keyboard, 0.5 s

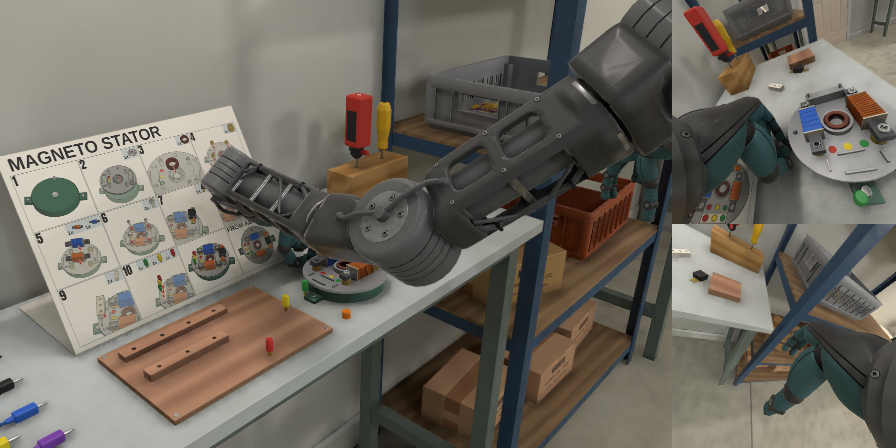R 505 421 1031, 0 100 0, -27 0 96, 86, tips 15 -4 125, 24 97 125, 6 98 125, -10 40 66. L -47 522 988, 21 97 -8, -50 4 -87, 0, tips 17 -36 106, 19 -53 107, 7 -44 71, -10 -41 62. Base. Camera 529, 0 41 91, 100 -1 0

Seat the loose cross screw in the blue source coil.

R> x1 L> d3 r24 w12 q7
